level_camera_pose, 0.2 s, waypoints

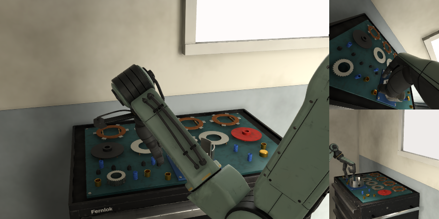R -16 413 727, 31 95 1, -3 0 100, 13, tips 19 34 149, 21 78 150, 8 53 89, -13 48 80. Base. Camera 476, 0 37 93, 100 0 0
R496603432531595501497500600013t500500500i500500500m500500500r500500500 B500500500

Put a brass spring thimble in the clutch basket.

R497603430531595503492500600013m500500501r500500501
